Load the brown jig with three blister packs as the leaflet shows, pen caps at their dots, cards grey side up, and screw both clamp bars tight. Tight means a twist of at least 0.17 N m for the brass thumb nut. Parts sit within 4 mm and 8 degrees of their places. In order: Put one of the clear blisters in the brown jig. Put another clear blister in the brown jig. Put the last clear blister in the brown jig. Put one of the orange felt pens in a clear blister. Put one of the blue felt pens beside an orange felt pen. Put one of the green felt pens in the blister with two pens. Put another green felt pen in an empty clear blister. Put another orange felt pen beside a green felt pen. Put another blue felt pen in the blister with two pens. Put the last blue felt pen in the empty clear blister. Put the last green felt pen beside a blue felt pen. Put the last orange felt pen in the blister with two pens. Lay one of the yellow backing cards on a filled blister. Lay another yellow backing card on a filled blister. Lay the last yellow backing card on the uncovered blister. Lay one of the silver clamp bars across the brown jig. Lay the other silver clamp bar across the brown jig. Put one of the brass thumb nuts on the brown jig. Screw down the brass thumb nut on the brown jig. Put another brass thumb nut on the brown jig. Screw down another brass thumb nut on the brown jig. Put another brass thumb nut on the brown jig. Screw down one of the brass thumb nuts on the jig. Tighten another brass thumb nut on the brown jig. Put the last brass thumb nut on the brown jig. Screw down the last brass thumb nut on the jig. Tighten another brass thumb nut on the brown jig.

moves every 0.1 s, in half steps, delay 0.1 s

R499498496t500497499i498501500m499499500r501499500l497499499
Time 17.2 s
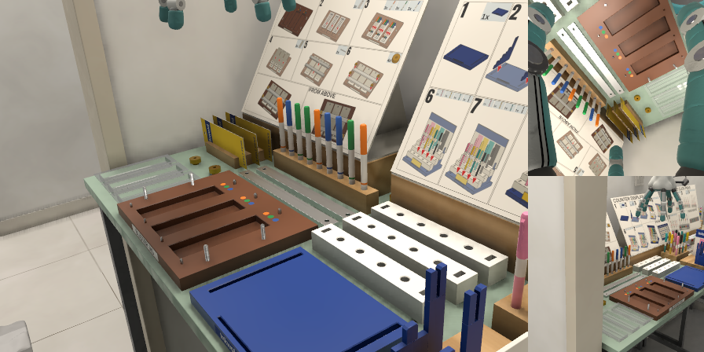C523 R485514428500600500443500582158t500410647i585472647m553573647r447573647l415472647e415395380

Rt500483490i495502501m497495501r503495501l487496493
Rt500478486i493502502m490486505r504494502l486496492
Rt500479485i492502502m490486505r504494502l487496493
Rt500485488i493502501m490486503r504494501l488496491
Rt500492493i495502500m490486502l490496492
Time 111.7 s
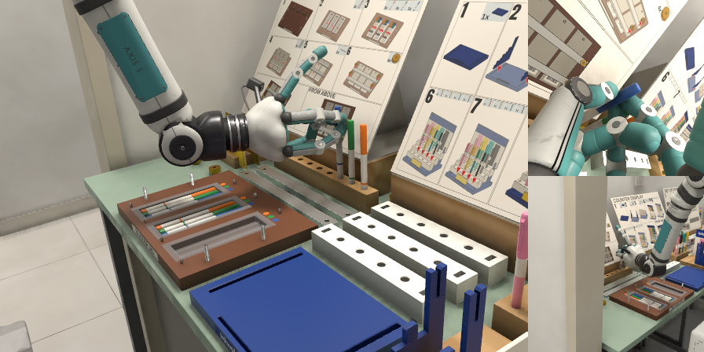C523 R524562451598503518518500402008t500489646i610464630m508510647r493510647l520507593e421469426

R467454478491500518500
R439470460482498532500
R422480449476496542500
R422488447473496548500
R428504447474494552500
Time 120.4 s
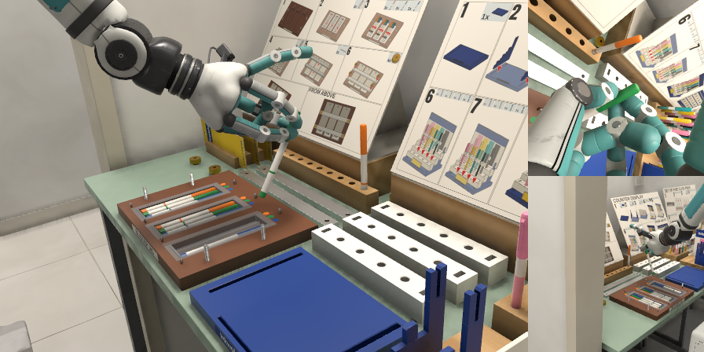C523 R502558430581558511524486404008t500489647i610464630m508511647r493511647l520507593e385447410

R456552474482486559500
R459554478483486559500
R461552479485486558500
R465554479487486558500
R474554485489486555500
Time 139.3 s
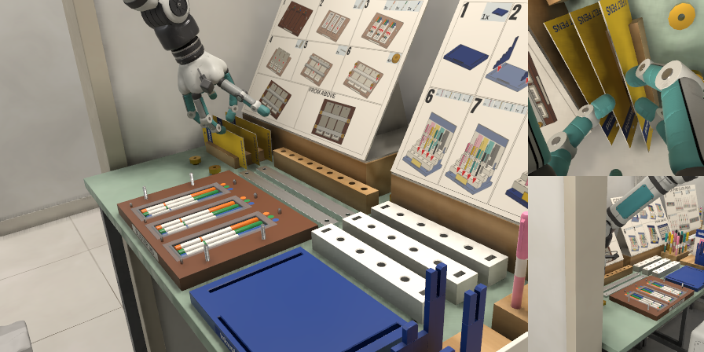C523 R473575506532593519426512566158t500375623i527491647m517523646r431595629l492497644e394456437

Ri498501500m499498500l502501500
hold
Ri498501500
Rt500501501i498501500m498498500l502500500
Ri498501500l502500500
Ri498501500m498498500l502500500
Rt500499499i498500500m499498500
Ri498500500m499498500l500500501
Ri498500500m499498500
Rt500500501i498501500m499498500
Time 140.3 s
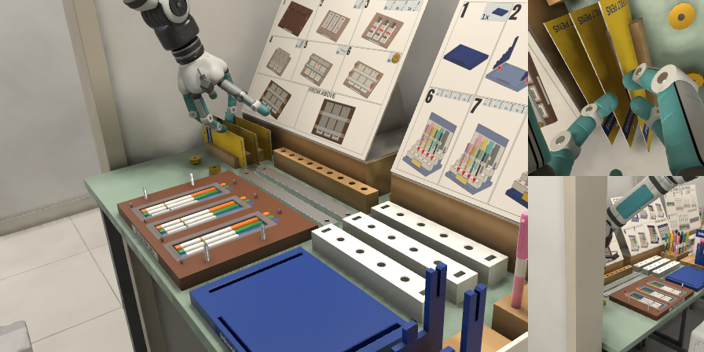C523 R473575506532593519426512566158t500374621i523493647m514518646r431595629l494498645e394456437

Ri498501500m498498500l499500501
Ri498501500
Ri497501500m498498500l499500501
Ri497501500m499498500
Rm499498500
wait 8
R496504493
R496510489
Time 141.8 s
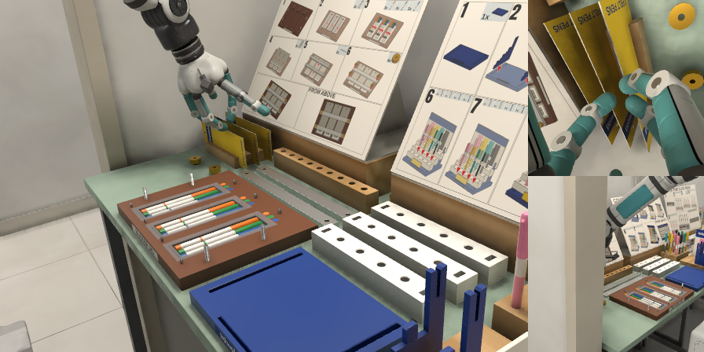C523 R473575506532593519426512566158t500374622i518494647m511515647r431595629l493498646e394456437

R496514491
R499516496
R502518500
R504516501
R502512500
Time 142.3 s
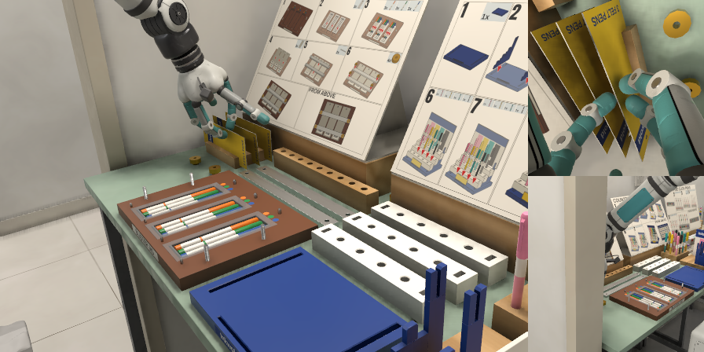C523 R472579505532593519426512566158t500374622i518494647m511515647r431595629l493498646e395457438

R502506498
R500502498
hold
hold
hold
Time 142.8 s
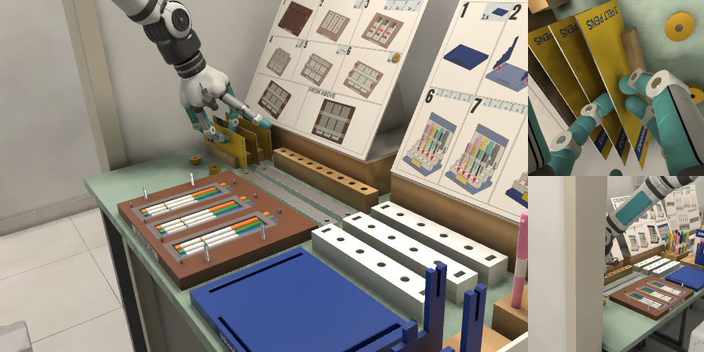C523 R473581506532593519426512566158t500374622i518494647m511515647r431595629l493498646e396458439

Rl505502497
hold
Rl505502497
Rl505501496
Rt500499499l505501496
Ri499500499l505501496
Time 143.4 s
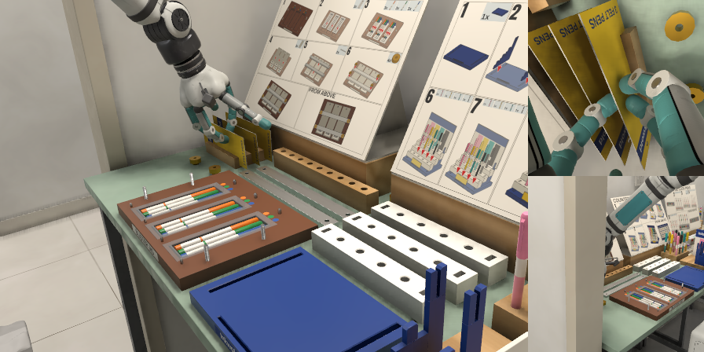C523 R473581506532593519426512566158t500374622i518494647m511515647r431595629l498499643e396458439

Rl505501497
Rt500501501i498500499m498501500l505501497
Ri497500499
Rm497501500
Rt500499499i496499499
hold
R500496498
R500488498
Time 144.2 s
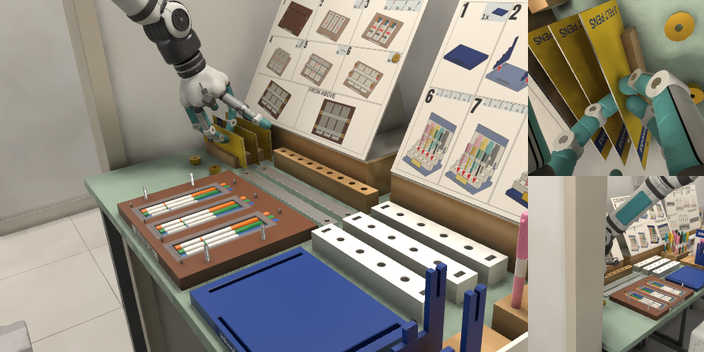C523 R473581506532593519426512566158t500374621i518494647m511515647r431595629l498499643e396458439

R500480498
R500474498
R496466493
R481448475502504502500
R468436452502512502500
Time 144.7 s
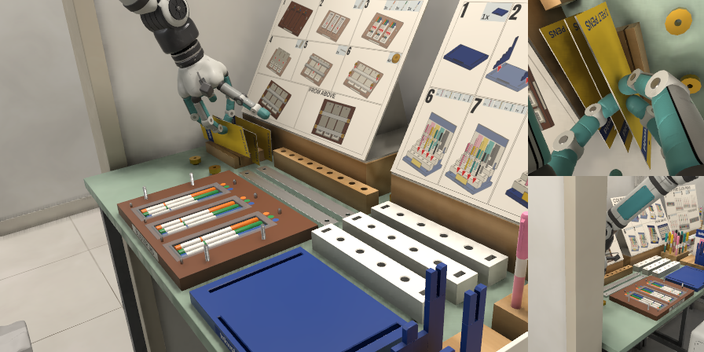C523 R472575505532593519426512567158t500374621i516494647m510515647r431595629l500500642e394456436

R478452423503526504500i502501500m501499499
R499478404504538507500t500500501i503502500m502498499
R509492394502546510500i503502500m502497499
R511494394502548508500l503501498
R511494394503548505500t500501501l503501498
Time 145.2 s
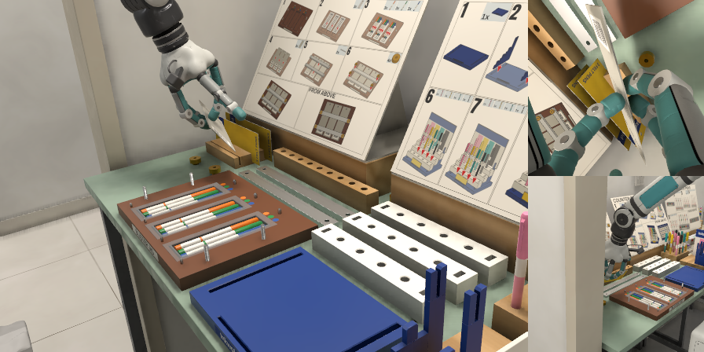C523 R469566482532594513449506586158t500374621i519496647m512514646r431595629l502500641e384449424

R510494392503550505500i498499500m497499500l503501498
R510492392503550505500m495501500l503501497
R511492394503550504500t500499499i496498500l503501497
R511492394503552504500i496497499m496501500l504501497
R511494394503554504500i495497499m497501499
